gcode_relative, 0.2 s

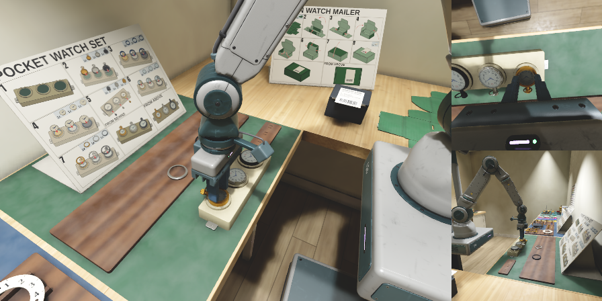R 455 143 65, 0 0 -100, 8 100 0, 29. Base. Camera 301 467 468, 31 -71 -64, -91 -41 2

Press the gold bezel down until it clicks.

G91 G1 X0.0 Y0.1 Z-1.0
